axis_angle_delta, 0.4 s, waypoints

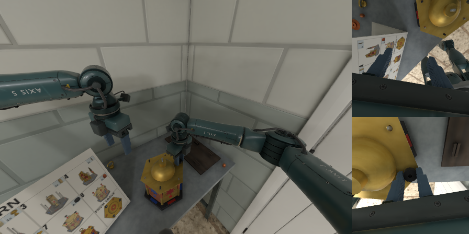R 484 -47 157, 0 1 -100, 69 -72 -1, 23. L 414 157 334, 0 1 -100, -52 -85 -1, 68. Base. Camera 119 -6 619, 85 -6 -53, -7 -100 0

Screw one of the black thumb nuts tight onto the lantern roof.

right position: 0.0 0.0 0.0; rotation: 0.00 0.00 -1.00 54.5; gripper: 1.7
left position: 0.0 0.0 0.0
base: 0.0 0.0 0.0
